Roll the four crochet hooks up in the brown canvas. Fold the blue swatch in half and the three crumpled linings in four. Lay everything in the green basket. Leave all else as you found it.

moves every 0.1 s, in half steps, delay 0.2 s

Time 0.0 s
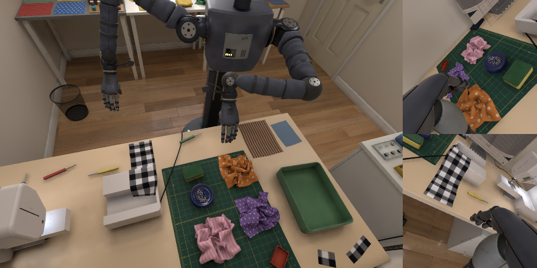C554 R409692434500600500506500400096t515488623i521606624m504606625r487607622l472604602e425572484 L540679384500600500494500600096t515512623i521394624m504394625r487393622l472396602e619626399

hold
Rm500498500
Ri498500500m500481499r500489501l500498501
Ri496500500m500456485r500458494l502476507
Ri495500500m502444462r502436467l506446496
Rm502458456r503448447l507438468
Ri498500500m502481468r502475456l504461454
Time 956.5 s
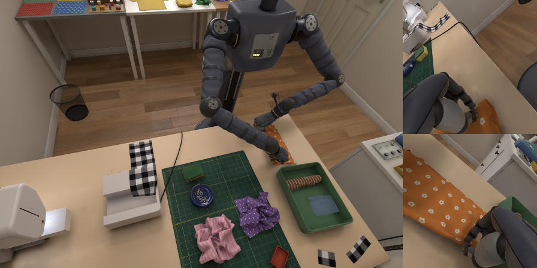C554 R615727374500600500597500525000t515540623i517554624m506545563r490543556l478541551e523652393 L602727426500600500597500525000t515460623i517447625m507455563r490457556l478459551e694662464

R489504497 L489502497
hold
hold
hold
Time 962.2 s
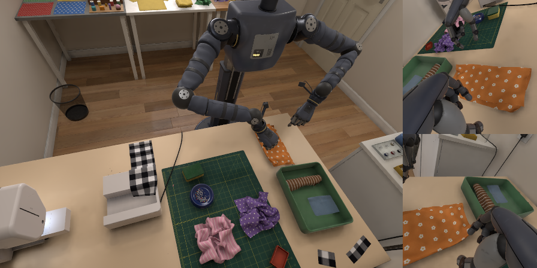C554 R601705387514597518582499443025t515519625i515574626m507544574r490540566l478539559e494646398 L645705423483598509551501586026t515481624i515425625m506456574r490460566l479460560e716636497

R499498519505518497500 L521498489502484504500
R499498516505516497500 L520498487502484504500
R500498513504514498500 L517500489503486501500
R500500513502510499500 L513500491503490501500
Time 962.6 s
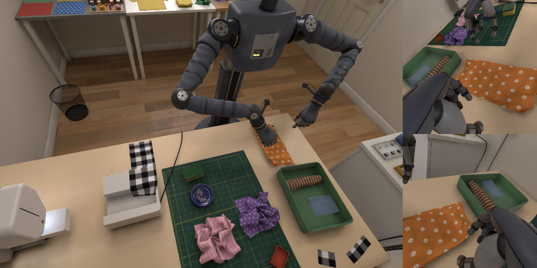C554 R601704390517597519575499434025t515519625i515574626m507544574r490540566l478539559e493649400 L649704420480598509542501591026t515481624i515425625m506456574r490460566l479460560e717635498

R501500511502508499500 L508500494501492502500
R501500506 L504498495
R499500503
L499500498500500500500
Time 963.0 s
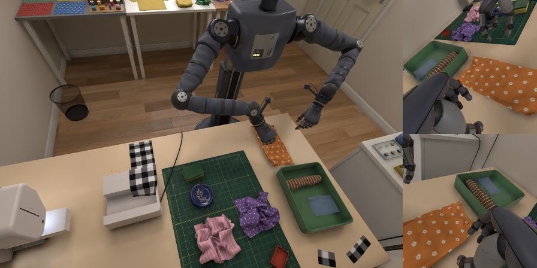C554 R601704392520596519570500429025t515519625i515574626m507544574r490540566l478539559e493652402 L651704419478597508535500594026t515481624i515425625m506456574r490460566l479460560e717634499

hold
L500500500
hold
R500500500500502500500 L499500498500496500500
R499500503500506500500 L498500496501494502500
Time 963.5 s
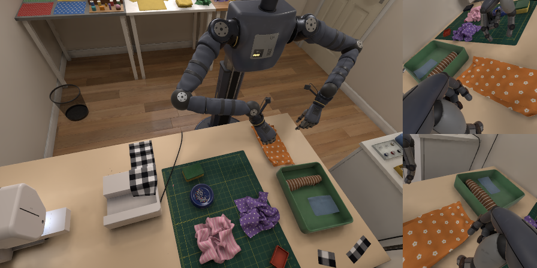C554 R601704392520596519570500429025t515519625i515574626m507544574r490540566l478539559e493652402 L651704418478597508535500594026t515481624i515425625m506456574r490460566l479460560e717634499

R498500505502508499500 L497500495501492502500
R498502505502508499500e501502502 L496502493499488503500
R499504507500510500500 L495504491499486503500
R501504506499512498500 L494506489501484502500
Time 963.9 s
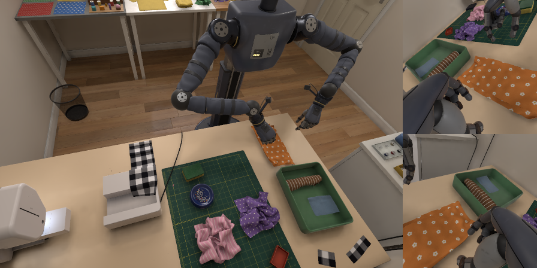C554 R601704393521596519567500426025t515519625i515574626m507544574r490540566l478539559e493653403 L651704417476597507530500595026t515481624i515425625m506456574r490460566l479460560e716636498

R501506506501514497500 L494506489501484502500
R501508506502512499500 L492506489499484503500
R502510508500512500500 L491510491499484503500
R504510507500512500500 L491510491499484503500
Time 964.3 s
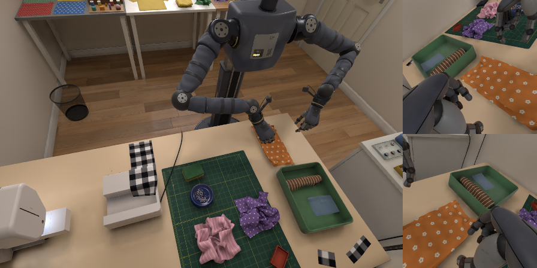C554 R601705394524596517560500420025t515519625i515574626m507544574r490540566l478539559e493656405 L650706415474596505519500598026t515481624i515425625m506456574r490460566l479460560e715639497

R504510507501512497500 L491512491499484503500
R503512505501512497500 L492514489499484503500
R503514505500514500500 L492514489501484502500e493520490
R505514504500514500500 L490514489501484502500
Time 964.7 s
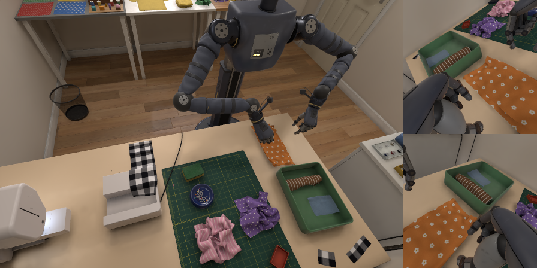C554 R602708396526595516553499415025t515519625i515574626m507544574r490540566l478539559e495660407 L648708413471596501507501600026t515481624i515425625m506456574r490460566l479460560e713644497

R505514506502512499500 L490516489499484503500
R505516504502512499500 L489516492499484503500
R505518506499512498500 L489518492499484503500
R505516506499512498500 L488518490499484503500
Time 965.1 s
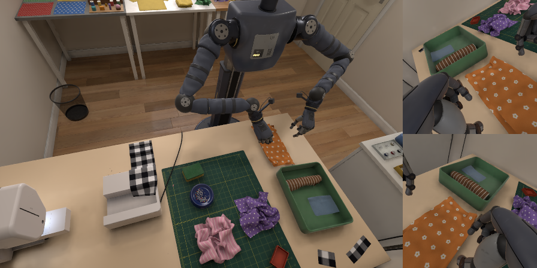C554 R603711396528595514544500410025t515519625i515574626m507544574r490540566l478539559e497664409 L646711410469595498495501600026t515481624i515425625m506456574r490460566l479460560e711649495

R505516504500512500500 L488520490499482503500
R505518502500512500500 L488520490501484502500
R508520503502514499500 L488520490501484502500
R508520503502512499500e514514509 L488524490499486503500
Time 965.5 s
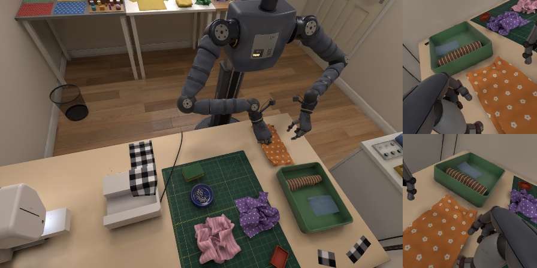C554 R604714397530595511536500407025t515519625i515574626m507544574r490540566l478539559e500668412 L643715408468594493482501598026t515481624i515425625m506456574r490460566l479460560e707656494

R509526504e512510505 L486530490
R509528504 L486534490500498500500
R508526503 L486532491
R508520503 L488526495
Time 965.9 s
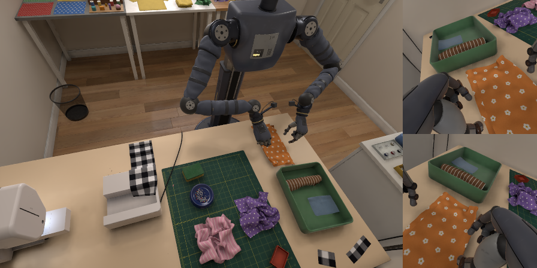C554 R606720398531595510530500405025t515519625i515574626m507544574r490540566l478539559e502671414 L640721406467594491475501597026t515481624i515425625m506456574r490460566l479460560e703662493

R505514502 L492518497
R503508501 L495510498
hold
hold
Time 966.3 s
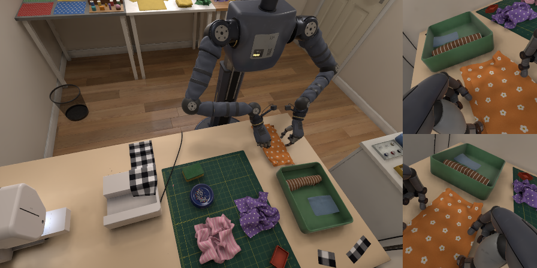C554 R607723398531595510530500405025t515519625i515574626m507544574r490540566l478539559e504673414 L638726405467594491475500597026t515481624i515425625m506456574r490460566l479460560e701665492

R500500500
hold
R500502500 L502502499
R500508500 L502504499
R498512501 L500506500
R498514501 L498506501
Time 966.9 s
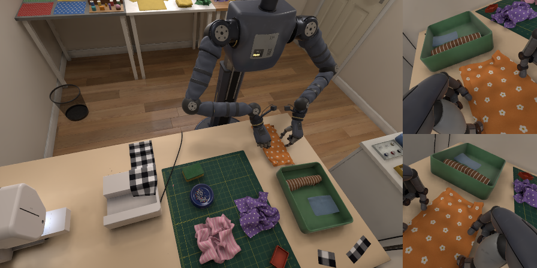C554 R607724398531595510530500405025t515519625i515574626m507544574r490540566l478539559e504673415 L638727405467594491475500597026t515481624i515425625m506456574r490460566l479460560e701665492

R497514499 L500506500
R499514498 L500506500
R499510498 L500504500
R500506500
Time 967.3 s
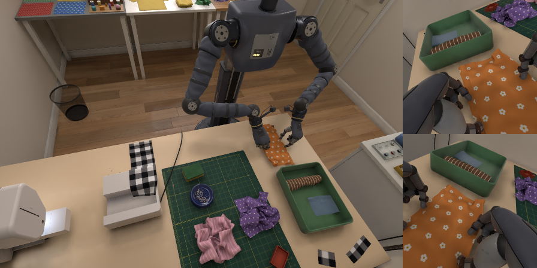C554 R607727398531595510530500405025t515519625i515574626m507544574r490540566l478539559e504674416 L638728405467594491475500597026t515481624i515425625m506456574r490460566l479460560e700666492

hold
hold
hold
L498502501
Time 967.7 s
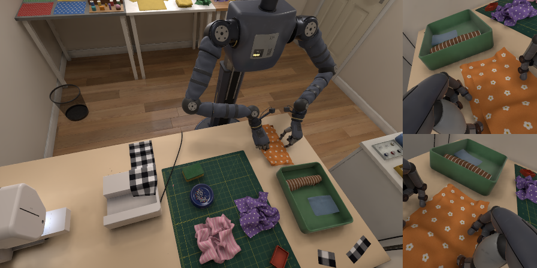C554 R607728398531595510530500405025t515519625i515574626m507544574r490540566l478539559e504674416 L638728405467594491475500597026t515481624i515425625m506456574r490460566l479460560e700666492

R501504502 L497504499
R501508502 L497506499
R503510501 L497508499t500499500
R503512501500500500500
R501510502t501500500 L500508500
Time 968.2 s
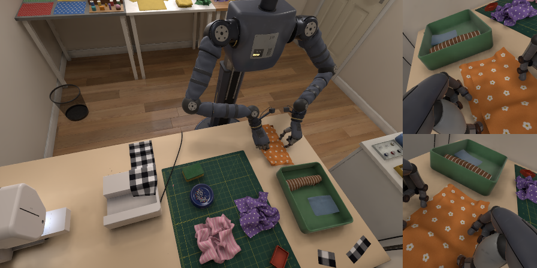C554 R607729398531595510530500405024t515519625i515574626m507544574r490540566l478539559e504674416 L638729404467594491475500597026t515481624i515425625m506456574r490460566l479460560e700666492

hold
L500506500
hold
R498508501i500501500
Ri500501499
hold
